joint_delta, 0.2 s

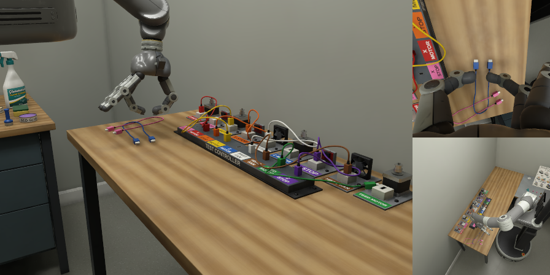R joints -73 74 -53 104 48 70 162, 451 236 84, -19 -13 -97, -95 28 15, 19, tips 0 -22 158, 30 125 157, 0 20 160, -30 125 157. Torso joints 974. Base. Camera -84 -749 378, 57 76 -31, 80 -60 -1

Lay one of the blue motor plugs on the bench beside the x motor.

R506504506498508494493499t500500500i500500500m500500500r500500499 B500500500
